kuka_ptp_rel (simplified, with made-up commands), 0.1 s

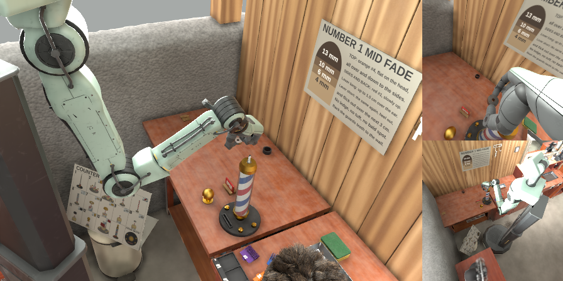R joints 42 5 120 22 -91 -10, 503 -230 1089, 8 19 -98, 94 -35 1, 13, tips 22 34 129, 24 77 130, 8 54 78, -13 51 69. Torso joints 832. Base. Camera -323 -575 1836, 68 37 -64, 51 -86 5

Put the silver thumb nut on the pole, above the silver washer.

PTP_REL {A1 2.82, A2 1.69, A3 0.03, A4 1.82, A5 -2.53, A6 -1.49}
GRIP(9.1)
